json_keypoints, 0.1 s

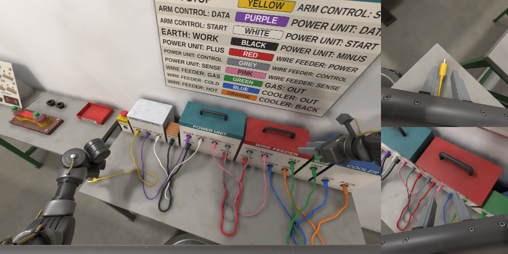R 435 -412 315, 51 28 -82, 47 -88 0, 34. L 437 466 72, -12 48 -87, 97 25 0, 27. Base. Head 0 51. Camera 126 0 820, 62 0 -78, 0 -100 0
{"right": {"points": [373.7, -445.2, 412.7, 421.8, -388.0, 314.9, 447.6, -436.0, 314.7]}, "left": {"points": [451.4, 408.1, 175.7, 459.6, 471.8, 71.6, 413.9, 460.2, 71.6]}, "base": [0.0, 0.0, 0.000], "head": [-0.001, 0.897]}

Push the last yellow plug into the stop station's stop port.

{"right": {"points": [373.8, -445.3, 412.6, 421.9, -388.2, 314.8, 447.7, -436.1, 314.6]}, "left": {"points": [451.8, 409.9, 168.8, 459.8, 473.6, 64.7, 414.1, 461.9, 64.7]}, "head": [-0.001, 0.896]}
